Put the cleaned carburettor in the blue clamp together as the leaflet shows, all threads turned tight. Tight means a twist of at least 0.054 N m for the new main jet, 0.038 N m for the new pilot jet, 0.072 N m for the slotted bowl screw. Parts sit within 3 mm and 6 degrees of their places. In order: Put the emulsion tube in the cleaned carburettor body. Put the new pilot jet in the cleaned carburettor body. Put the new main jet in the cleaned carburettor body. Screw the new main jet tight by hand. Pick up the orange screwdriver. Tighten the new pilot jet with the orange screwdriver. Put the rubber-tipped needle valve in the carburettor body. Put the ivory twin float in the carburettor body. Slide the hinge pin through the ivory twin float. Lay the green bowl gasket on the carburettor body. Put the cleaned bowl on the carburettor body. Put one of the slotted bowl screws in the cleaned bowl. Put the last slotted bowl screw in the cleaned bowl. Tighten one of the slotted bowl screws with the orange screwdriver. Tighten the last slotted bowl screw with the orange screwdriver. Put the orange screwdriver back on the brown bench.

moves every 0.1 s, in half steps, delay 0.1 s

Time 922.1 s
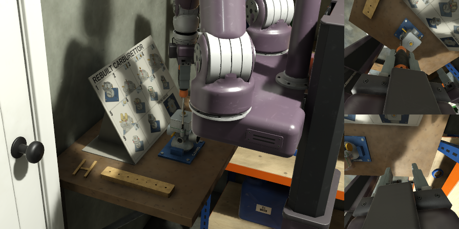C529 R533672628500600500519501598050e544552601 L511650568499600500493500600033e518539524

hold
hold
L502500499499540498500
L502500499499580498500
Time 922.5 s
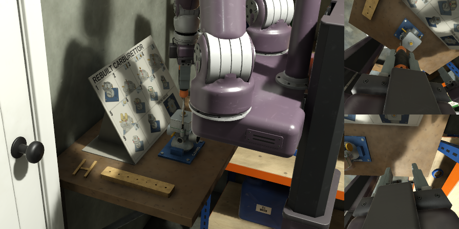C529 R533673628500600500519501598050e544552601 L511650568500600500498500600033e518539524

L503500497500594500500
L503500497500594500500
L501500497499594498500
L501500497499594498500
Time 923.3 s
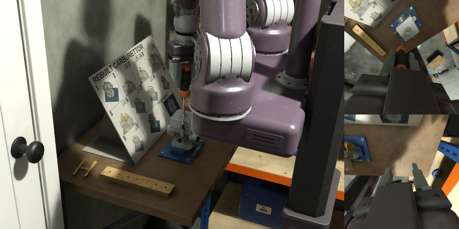C529 R533673628500600500519501598050e544552601 L511650568501600500599499515033e517539524

L499494498499548503500
L499492496501500502500
L497490497501444502500
L499494496499404503500
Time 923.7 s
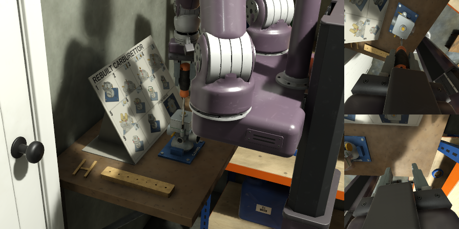C529 R533673628500600499519501598050e544552601 L511650568500600500600500495033e518539523

L501498497501386502500
L502498499501382502500
L499498498500384500500
L499498498502384499500
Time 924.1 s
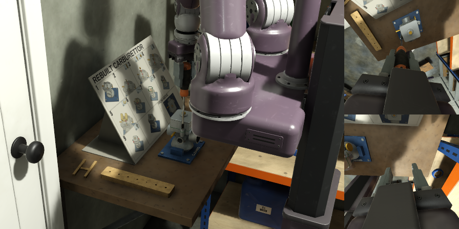C529 R533673628500600500519501598050e544552601 L511649568499600500576501565033e518539523

L499498496503382501500
L500498496501384502500
L500498496500384500500
L501498497500384500500
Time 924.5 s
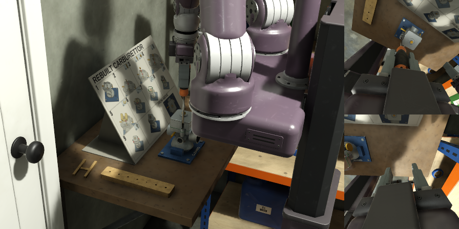C529 R533672628500600500519500598050e544552601 L511649568500600500485500599033e517539523

L501498497501384502500
L502498495501384502500
L502498495501384502500
L503500497501392502500
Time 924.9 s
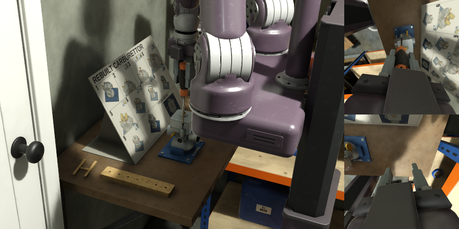C529 R533673628500600499519501598050e544552601 L511649567500600500413500550033e518539523

L504502499501428502500
L501502497500468500500
L498500494500490500500
L495500493
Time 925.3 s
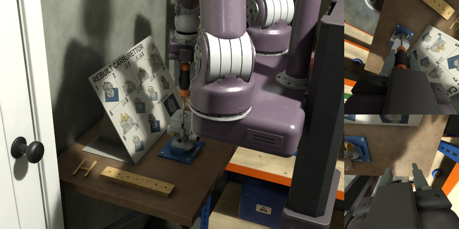C529 R533673628500600500519501598050e544552601 L511650567500600500400500507033e518539523

L496500491
hold
L502502499500508500500
L503504503500514500500
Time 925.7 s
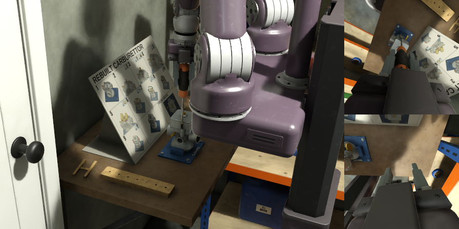C529 R533673628500600500519501598050e544552601 L511650567500600500400500508033e517539523

hold
hold
L502500499502502499500
hold
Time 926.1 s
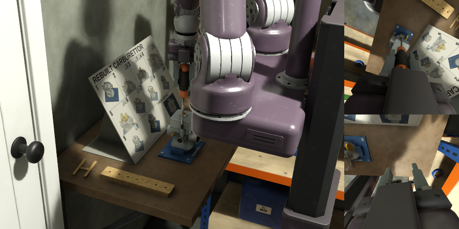C529 R533672628500600500519500598050e544552601 L511650567500600499401500513033e518539524

hold
L499500498502492499500
L499498496502486499500
L499494496
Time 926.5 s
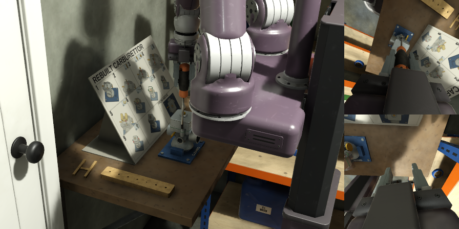C529 R533673628500600500519501598050e544552601 L511650567500600499401500511033e518539524

L501488497
L502482499
L503478501
L504474499500498500500
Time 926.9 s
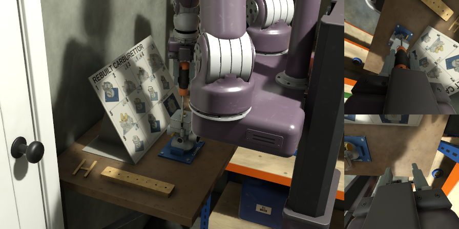C529 R533673628500600499519501598050e544552601 L511648567500600500400500507033e518538522

L501474497
L501484497
L501494497
hold
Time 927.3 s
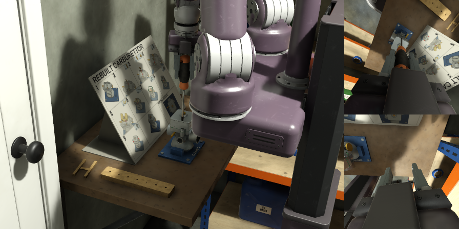C529 R533672628500600500519501598050e544552601 L511644567500600500400500506033e518535520

hold
L501506491500502500500
L503512486500504500500
L504518488
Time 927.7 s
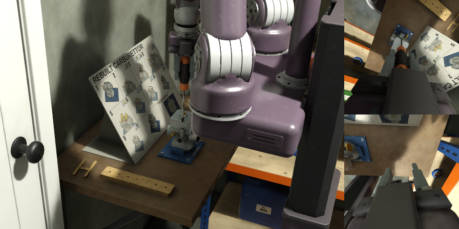C529 R533673628500600499519501598050e544552601 L511645566500600500400500508033e518536521

L501520493
L501516497
L499508498
L501504497
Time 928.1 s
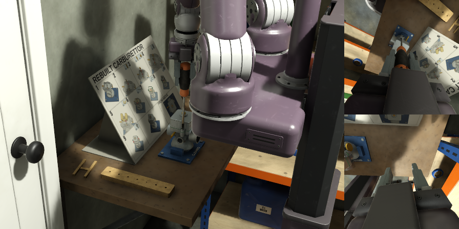C529 R533673628500600499519501598050e544552601 L511649566500600500400500508033e518538522

L501504497
hold
hold
L501500497
L501502497
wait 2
